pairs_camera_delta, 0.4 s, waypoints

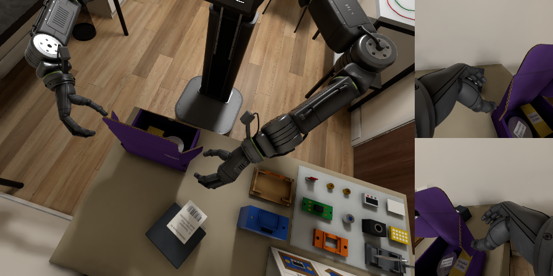R -289 -40 513, 74 49 46, -31 86 -40, 47, tips 13 9 105, 18 69 105, 3 69 105, -11 69 102, -23 71 91. L -11 69 498, -78 1 63, 32 -86 40, 47, tips 13 -10 105, 18 -69 105, 4 -69 105, -10 -69 102, -24 -71 92. Base. Camera 653, 10 -39 -92

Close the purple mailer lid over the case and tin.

R: position x=+30 y=+10 z=-1 rotation rx=-0.9 ry=+3.0 rz=-1.2 grip=-1 thumb thumb_x=-1 thumb_y=-1 thumb_z=+0 index index_x=+0 index_y=+0 index_z=+0 middle middle_x=+0 middle_y=+0 middle_z=+0 ring ring_x=+0 ring_y=+0 ring_z=+0 little little_x=+0 little_y=-1 little_z=+0 | L: position x=-26 y=-18 z=+4 rotation rx=+0.3 ry=-1.2 rz=+0.8 grip=+1 thumb thumb_x=+0 thumb_y=+0 thumb_z=+0 index index_x=+0 index_y=+0 index_z=+0 middle middle_x=+0 middle_y=-1 middle_z=+0 ring ring_x=+0 ring_y=+0 ring_z=+0 little little_x=+0 little_y=+0 little_z=+0 | base forward=+0 left=+0 turn_left=+0.0
